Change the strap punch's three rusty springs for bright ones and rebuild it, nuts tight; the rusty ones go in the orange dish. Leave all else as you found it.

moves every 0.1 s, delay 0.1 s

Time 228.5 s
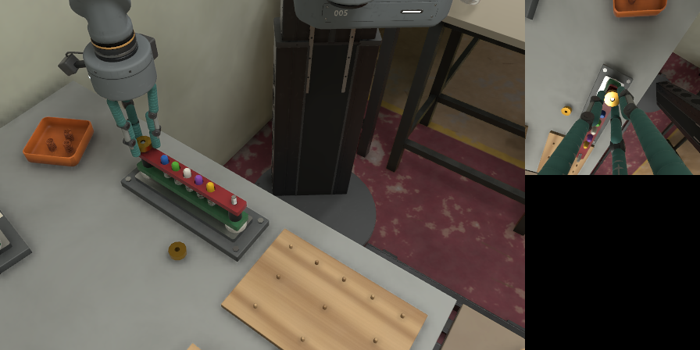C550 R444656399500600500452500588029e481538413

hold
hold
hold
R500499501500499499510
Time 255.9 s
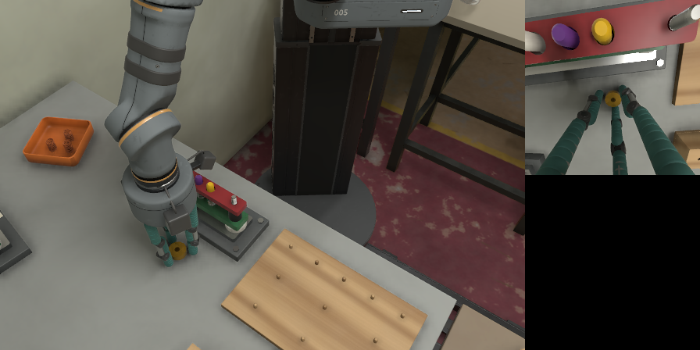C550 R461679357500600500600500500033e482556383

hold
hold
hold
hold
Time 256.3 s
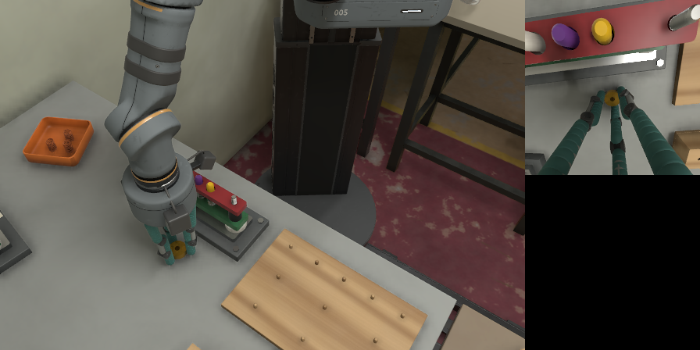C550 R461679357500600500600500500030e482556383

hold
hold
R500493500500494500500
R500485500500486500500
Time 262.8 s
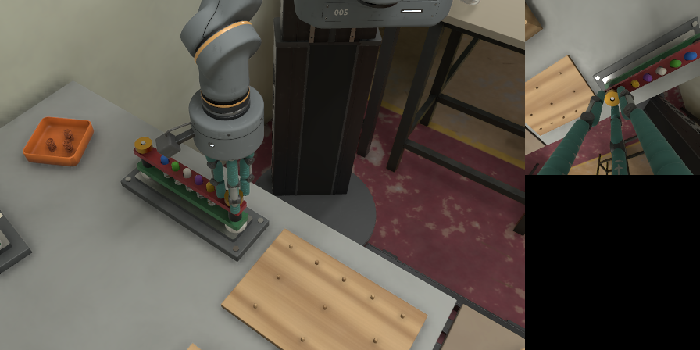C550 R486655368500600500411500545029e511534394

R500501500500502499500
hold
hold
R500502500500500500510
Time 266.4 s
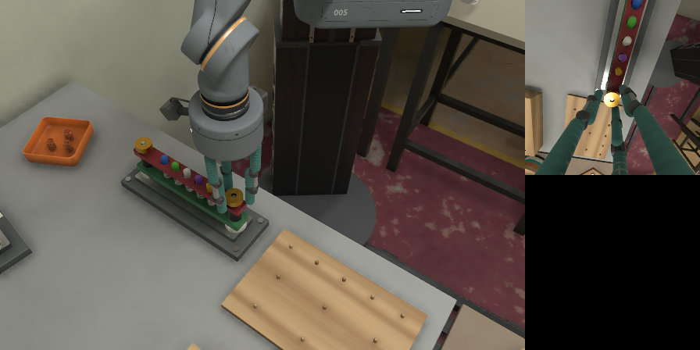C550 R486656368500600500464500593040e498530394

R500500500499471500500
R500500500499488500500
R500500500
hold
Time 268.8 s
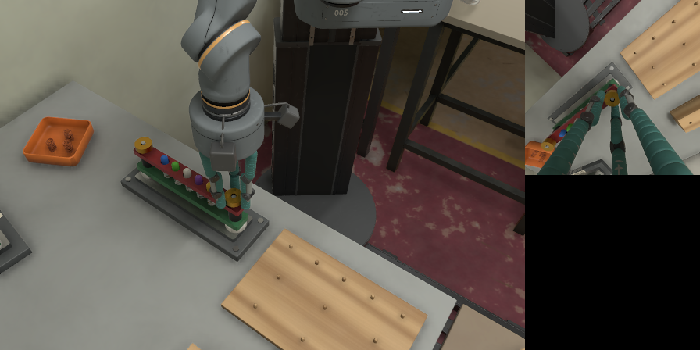C550 R486656368500600500584500446030e503530392

R500500500500560500500
R499500501500559500500
R499500501500559500500
R500500500500558500500
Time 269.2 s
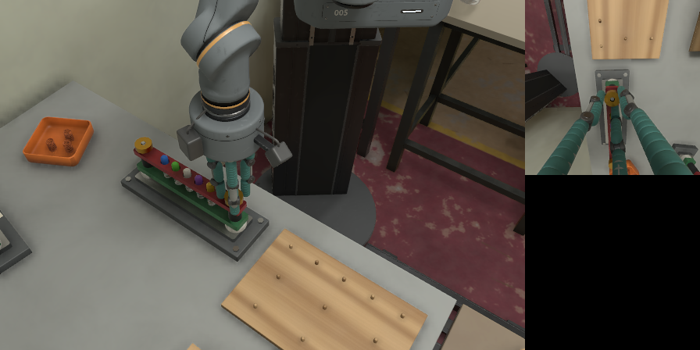C550 R486656368500600500510500401030e505531392

R500500500500559500500
R500500500500559500500
R500500500500559500500
R500500500500559500500
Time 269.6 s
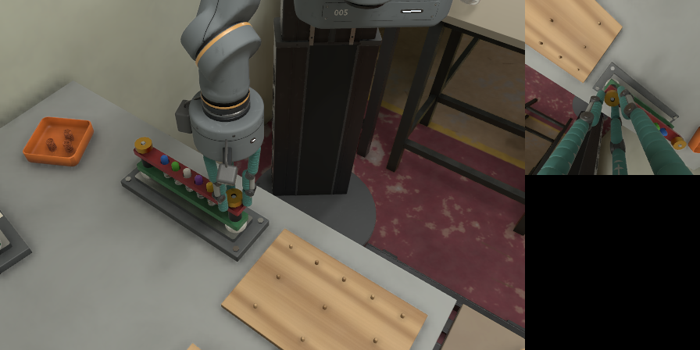C550 R486656368500600500422500438030e508533393

R500500500500559500500
R500500500500558500500
R500500500500554500500
R500500500500546500500
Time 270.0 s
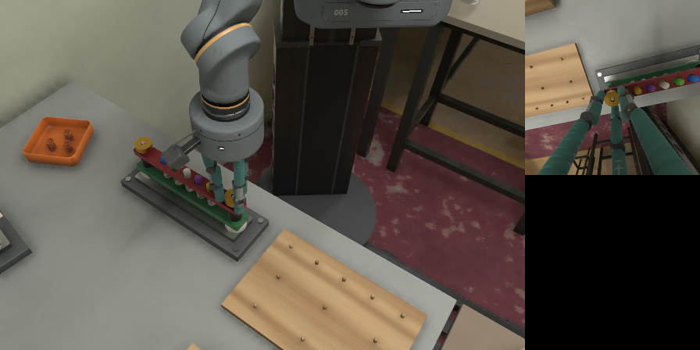C550 R486656368500600500402500521030e510534393

R500500500500528500500
R500500500500510500500
hold
hold
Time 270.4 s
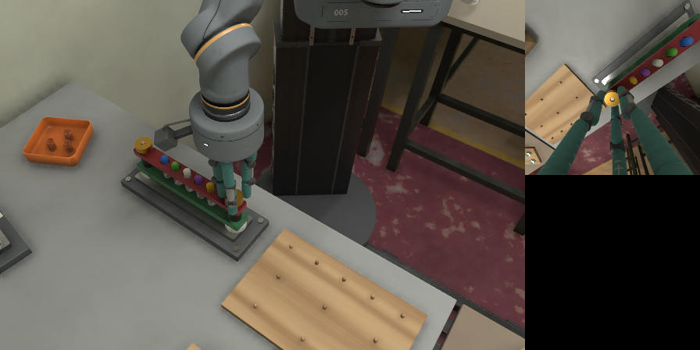C550 R486656368500600500415500553030e511535394

R500500500500500500510
R500500500500500500509
hold
hold
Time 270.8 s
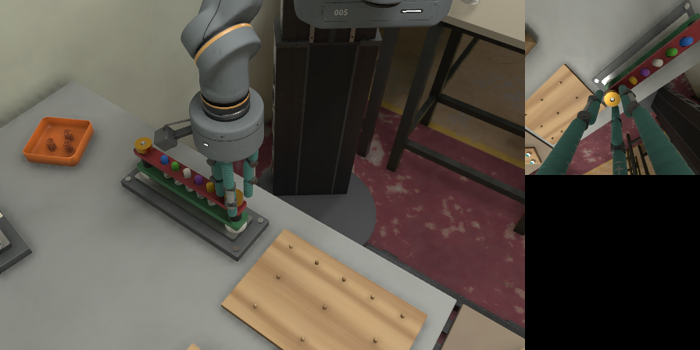C550 R486656368500600500415500553040e511535394

R500500500500496500500
R500500500500480500500
R500500500500463500500
R500500500500451499500
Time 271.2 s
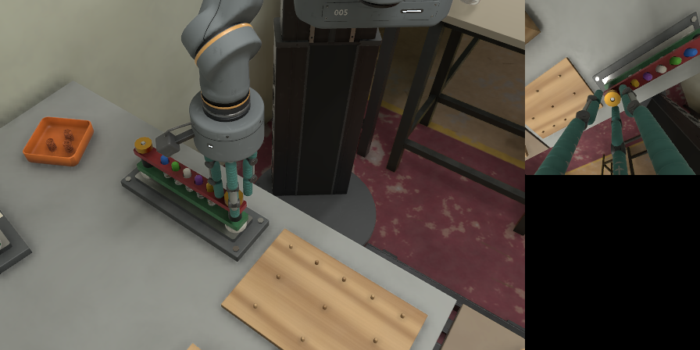C550 R486656368500600500406500534039e511534394

R500500500500444499500
R499500500500442500500
R500499500499441500500
R500499500499440500500e492495499
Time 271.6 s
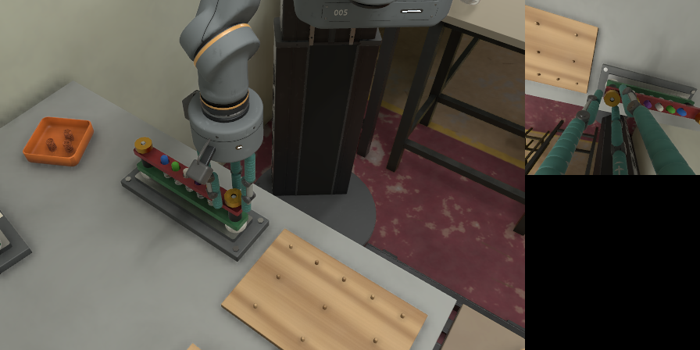C550 R486656368500600500412500453039e509533393

R500500501500441500500
R499501500500441500500
R500500500500441499500
R501500500500441499500
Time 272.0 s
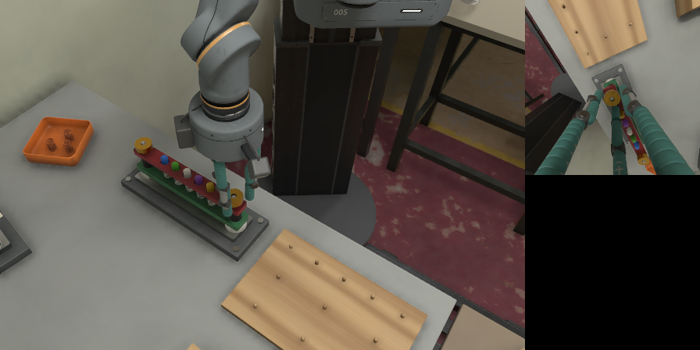C550 R486656368499600500482500402039e506532392

R500500500500441499500
R500500500500441500500
R500500500499441500500
R500500500499441499500
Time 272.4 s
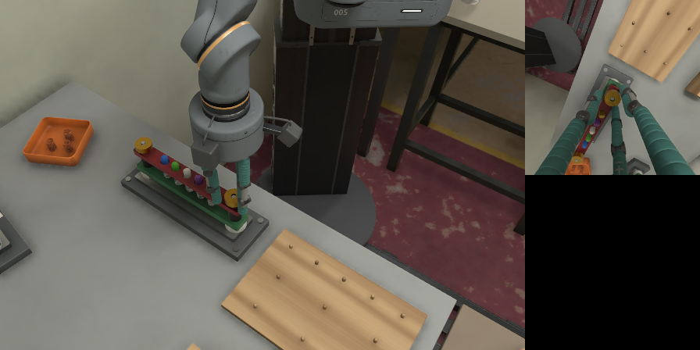C550 R486656368500600500557501418039e504531392

R499500501500441499500
R499500500500441500500
R500500500500440500500
R501500500500441500500
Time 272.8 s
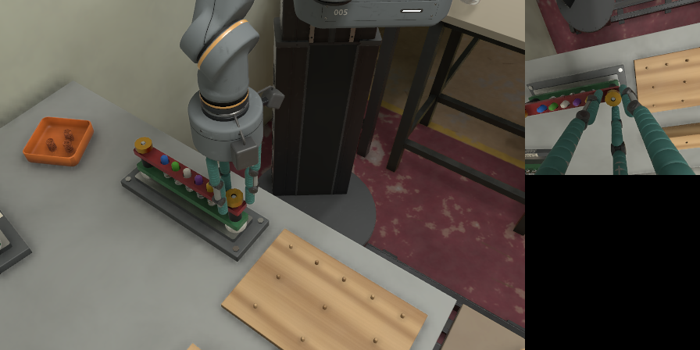C550 R486656368500600500600500504039e502530392

R500500500500441500500
R500500500500441499500
R500500500500441499500
R500500500500441500500
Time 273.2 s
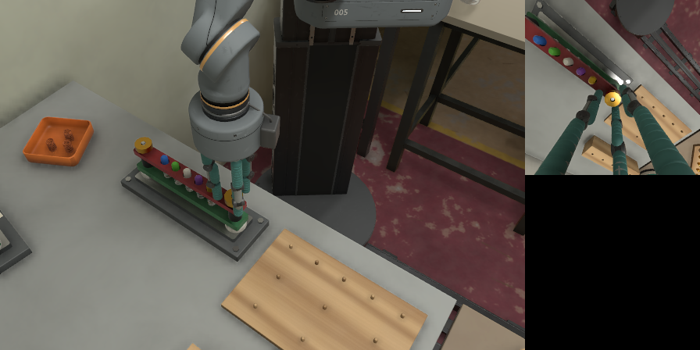C550 R486656368500600500568500574039e500530393

R500500500500441500500
R500500500500441500500
R500500500500443499500
R500500500500446499500
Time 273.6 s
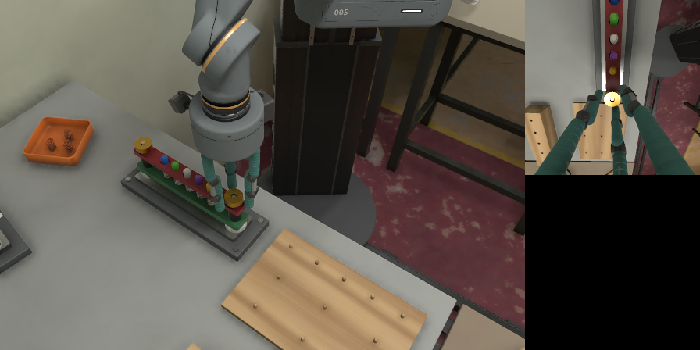C550 R486656368500600500474500597039e498530394

R500500500499454500482
R500500500499472500500
R500500500500488500500
hold
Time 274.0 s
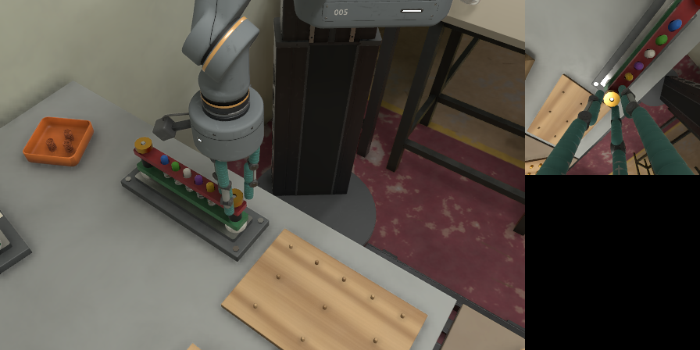C550 R486656368500600500427500568032e497530395

hold
hold
hold
hold
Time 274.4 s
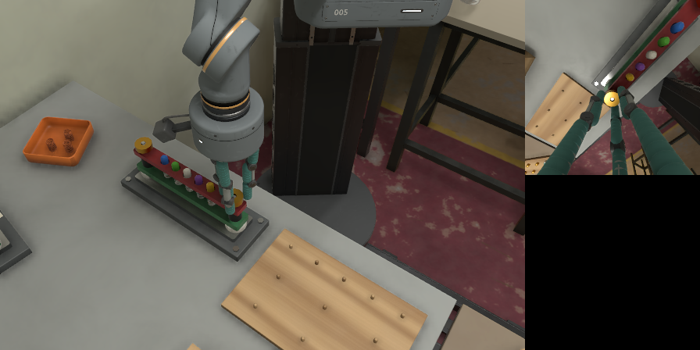C550 R486656368500600500426500567030e497530395

hold
R500500501500520500500
R500500501500541500500
R500500501500553500500
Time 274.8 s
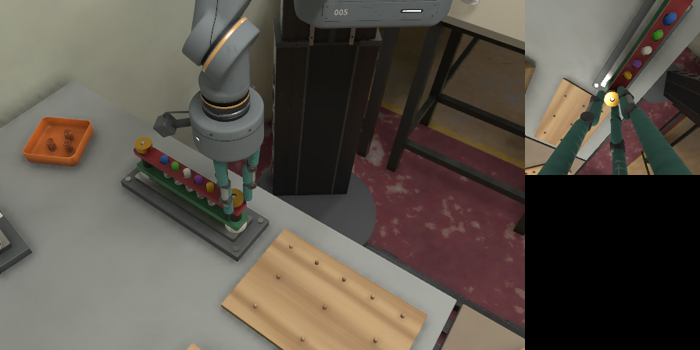C550 R486656368500600500441500581030e498530395

R500500501500557500500
R499500500500558500500
R499500500500559500500
R499500500500559500500
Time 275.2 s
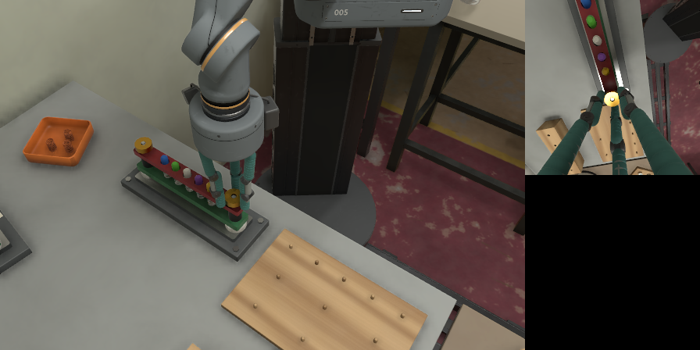C550 R486656368500600500523500597030e499530394

R499500500500559500500
R499500500500559500500
R499500501500559500500
R499500501501559500500
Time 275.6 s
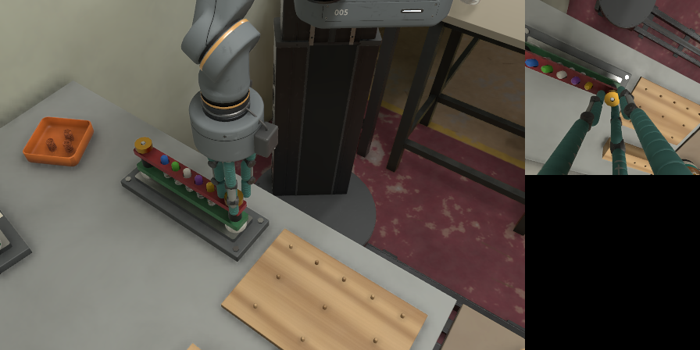C550 R487656368500600500590500543030e500530393

R499500501501560500500
R499500501500559500500
R499500501500559500500
R499500501501559500500
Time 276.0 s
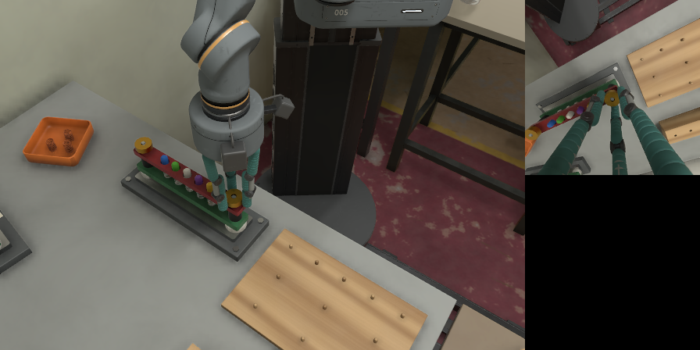C550 R486656368500600500590500457030e502530392

R499500501501559500500
R500500501500560500500
R500500501500560500500
R500500501501559500500
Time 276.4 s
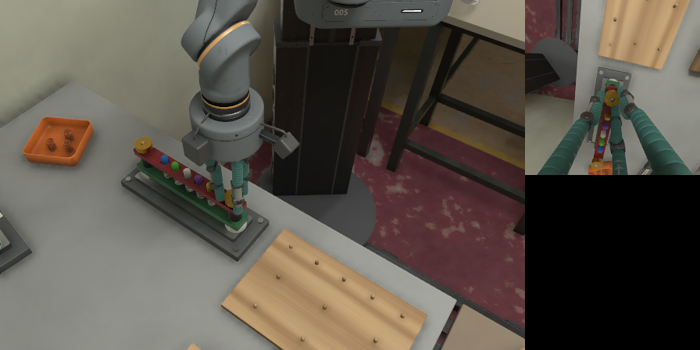C550 R486656368500600500522500402030e504531392

R500500501501559500500
R500500500500559499500
R500500500500558499500
R500500500500558499500
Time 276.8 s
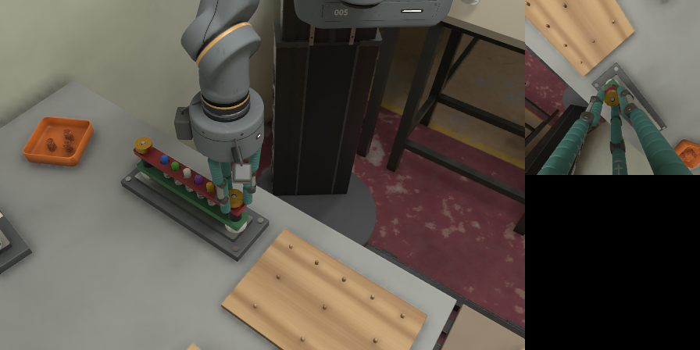C550 R486656368500600500437500422030e506532393

R500500500500559499500
R500500500500559499500
R500500500500558500500
R500500500500554500500
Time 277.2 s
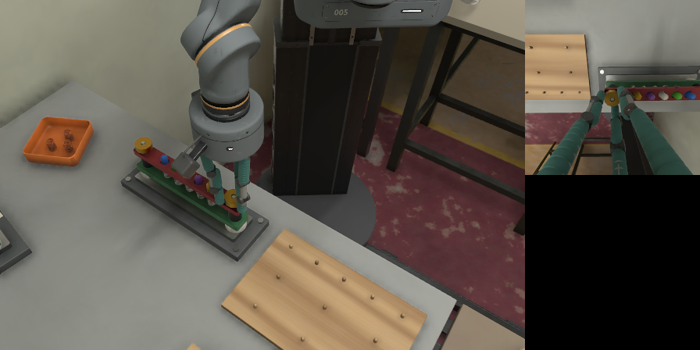C550 R486656368500600500400500500030e509533393

R500500500500547500500
R500500500500528500500
R500500500500510500500
hold
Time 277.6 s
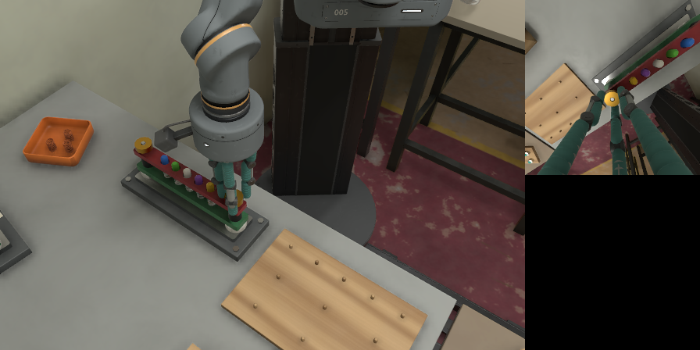C550 R486656368500600500415500552030e510534394

hold
R500500500500499500510
R500500500500500500509
R500500500
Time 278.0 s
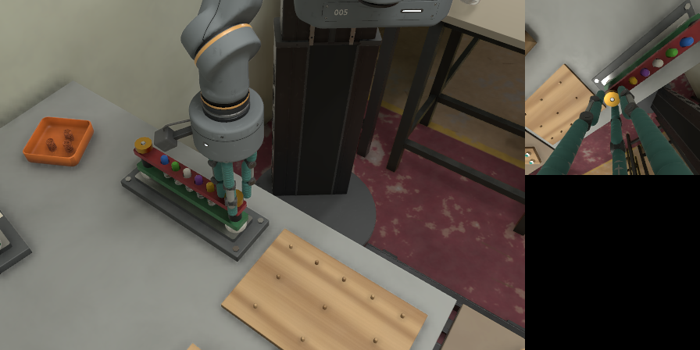C550 R486656368500600500415500553035e510534394

hold
R500500500500496500500
R500500500500480500500
R500500500500462500500
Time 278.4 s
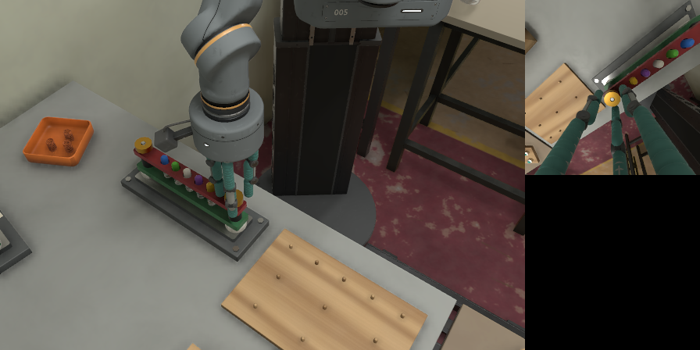C550 R486656368500600500412500548039e510534394

R499500500500450500500
R499500500500444499500
R500500500500442499500
R500500500500441500500
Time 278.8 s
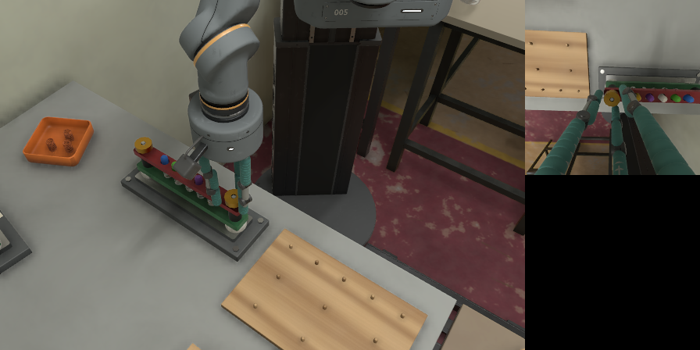C550 R486656368500600500404500473039e508533393

R501500500499441500500
R500500500499441500500
R500500501500441500500
R499500500500441500500
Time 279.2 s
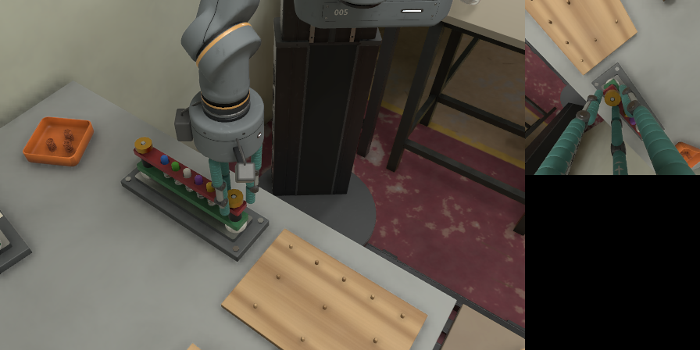C550 R486656368499600500461500408039e507532392

R500500500500441499500
R500500500500441499500
R500500500500441500500
R500500500500441500500
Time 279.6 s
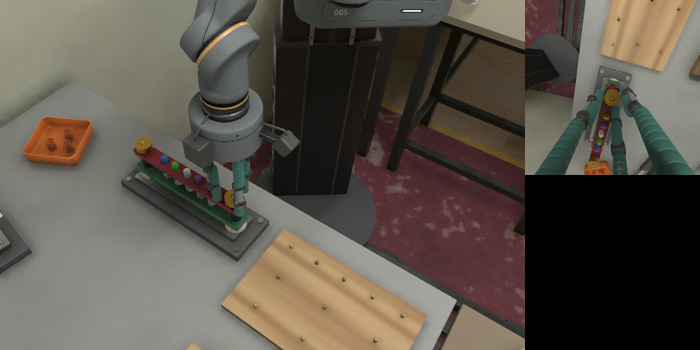C550 R486656368500600500537500407039e504531392

R500500500500441499500
R500500500500441499500
R500500501500441500500
R500500500500441500500
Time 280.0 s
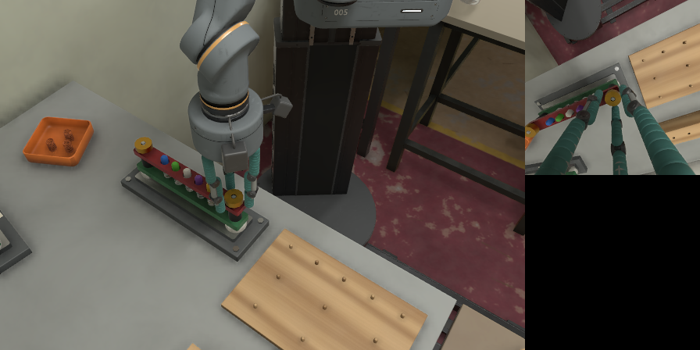C550 R486656368500600500598500482039e502531392

R500500500500441499500
R500500500500441499500
R500500500499441500500
R500500500499441500500
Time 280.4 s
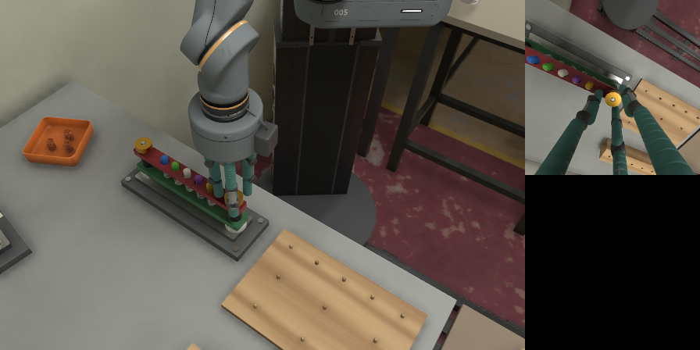C550 R486656368500600500576500565039e500530392

R500500500500441500500
R500500500500441500500
R500500500500441500500
R500500500500443500500
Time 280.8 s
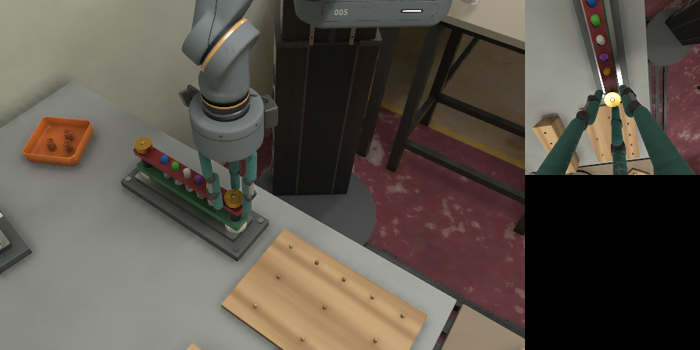C550 R486656368500600500496500600039e499530393

R500500500500447500500
R500500500500454499482
R500500500500471499500
R500500500500488500500
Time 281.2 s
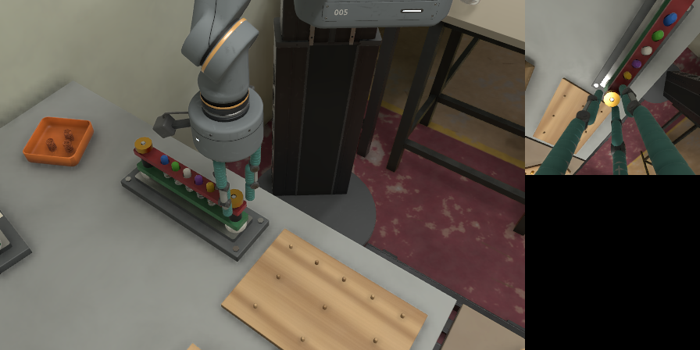C550 R486656368500600500430500571038e497530395

R500500500
hold
hold
hold
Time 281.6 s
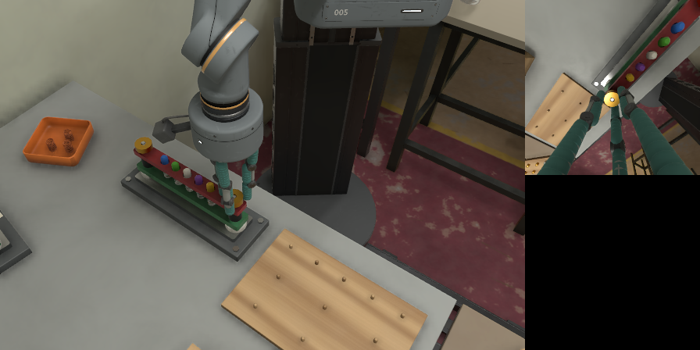C550 R486656368500600500426500567031e497531395

hold
hold
R500500501500520500500
R500500501500541500500
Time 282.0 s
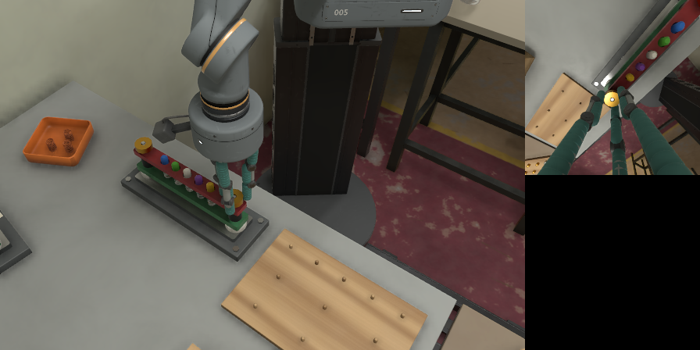C550 R486656368500600500429500570030e497531395

R500500501500552500500
R499500501500557500500
R499500500501558500500
R499500500501559500500
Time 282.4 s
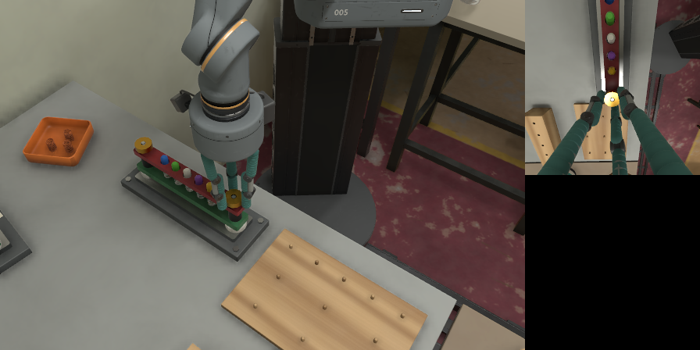C550 R486656368500600500501500600030e498530394

R499500500500559500500
R499500500500559500500
R499500500500559500500
R499500500500559500500
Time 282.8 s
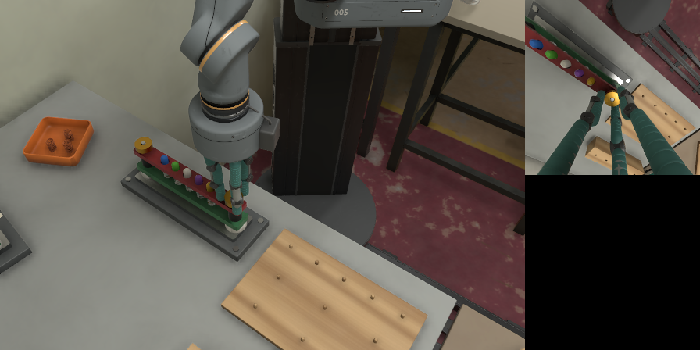C550 R487656368500600500571500570030e500530393

R499500501500558500500
R499500501501559500500
R499500501501560500500
R499500501501560500500
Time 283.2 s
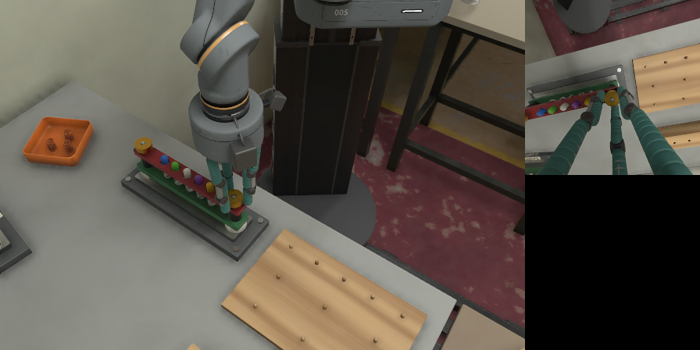C550 R487656368500600500597500478030e501530392

R499500501501559500500
R499500501501558500500
R499500501501559500500
R499500501501559500500
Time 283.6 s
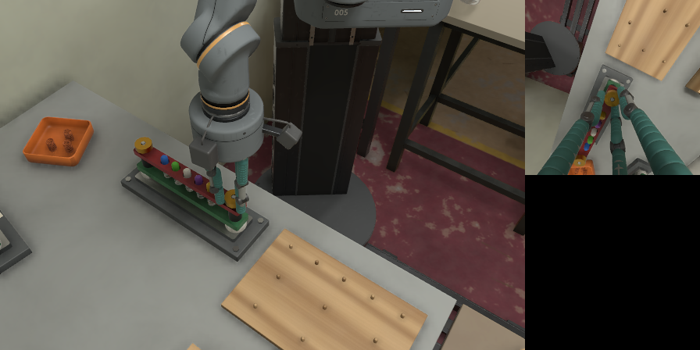C550 R486656368500600499553499415029e503531392

R499500501501559500500
R499500501501559500500
R499500501501559500500
R499500501500558500500
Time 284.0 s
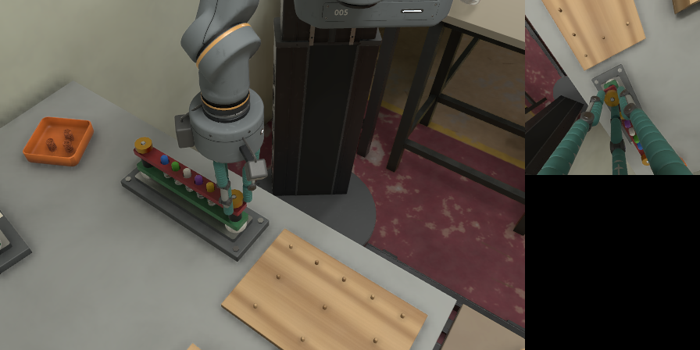C550 R486657368500600500456500410029e506532392

R499500501500559500500
R500500501500559500500
R500500500500559500500
R500500500500558500500
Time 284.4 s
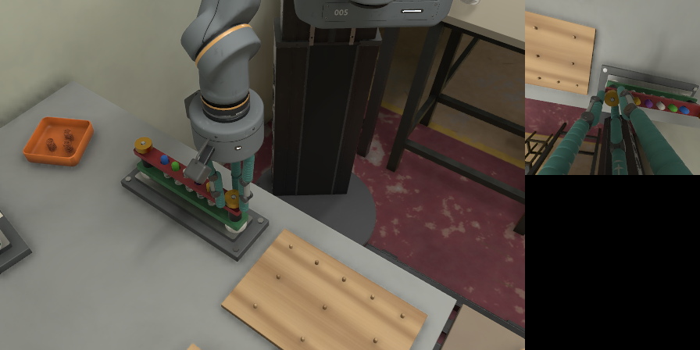C550 R486657368500600500405500467029e508533393

R500500500500554500500
R500500500500547499500
R500500500500528499500
hold
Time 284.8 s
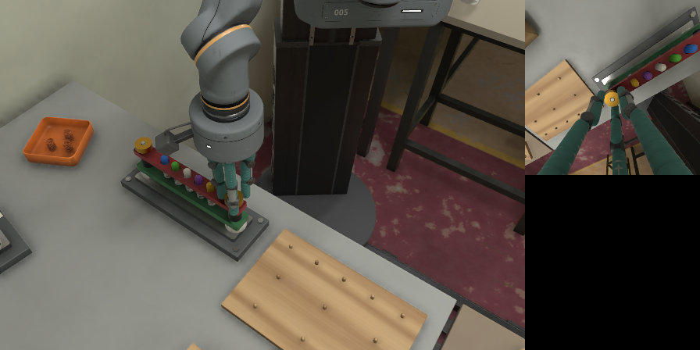C550 R486657368500600500411500545029e510534393

hold
hold
R500500500500500500510
hold
hold
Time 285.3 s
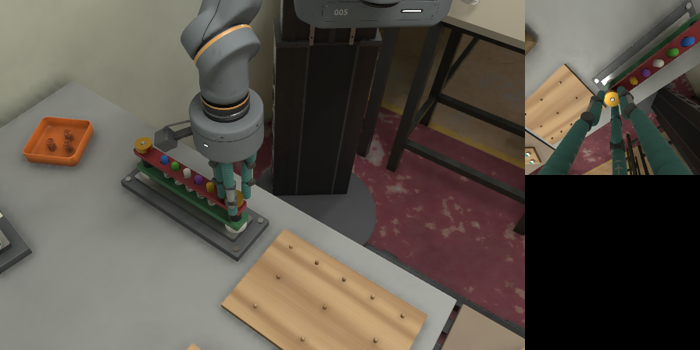C550 R486657368500600500415500553029e510535394

hold
hold
hold
R500500500500490500500
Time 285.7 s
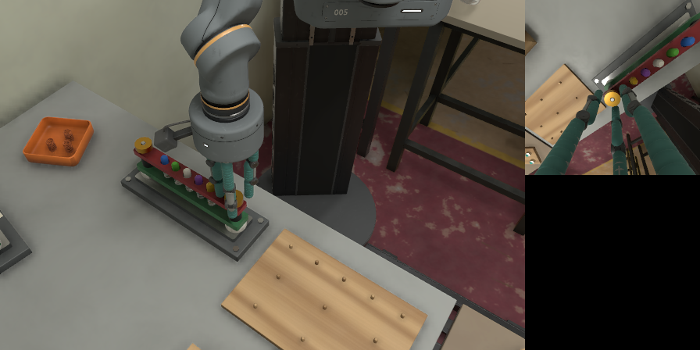C550 R486657368500600500415500553040e510535394

R500500500500471500500
R500500500500455500500
R500500500500447500500
R500500500500442500500
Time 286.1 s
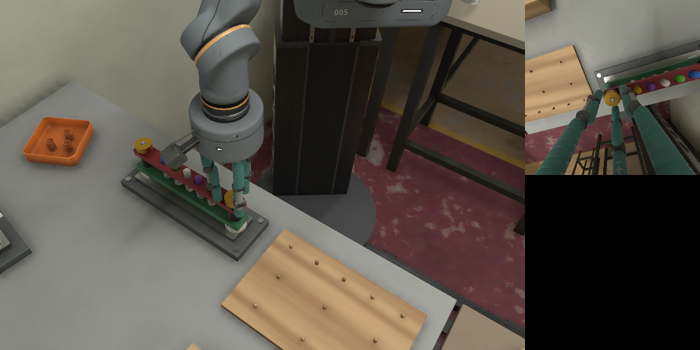C550 R486657368500600500400500506040e509534393

R500500500500441500500
R500500500500441500500
R499500500500441500500
R500500501500440499500
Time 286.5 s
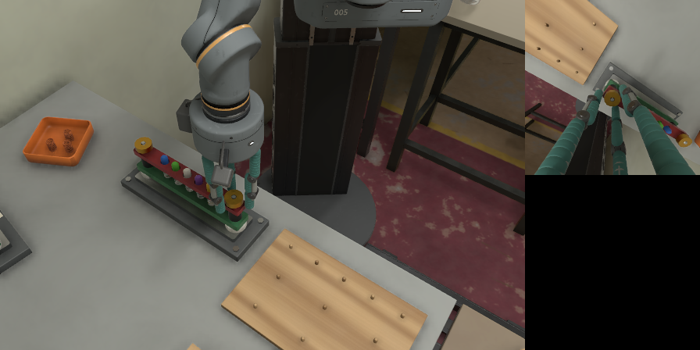C550 R486657368500600500424500435040e508533392

R500500501500441499500
R500500500499441500500
R500500500499441500500
R500500500500441500500
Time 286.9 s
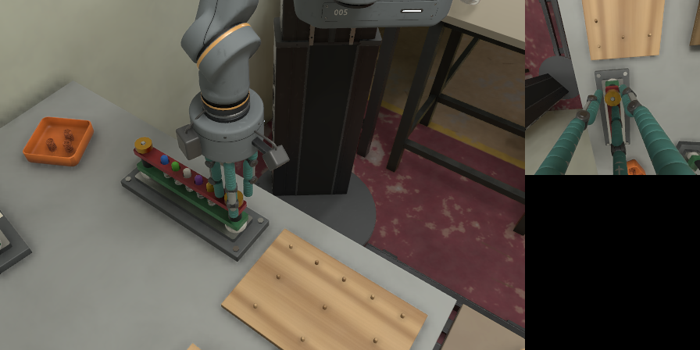C550 R486657368500600500504500400040e505532392

R500500500500442499500
R500500500500441499500
R499500500500441500500
R500500500500441500500
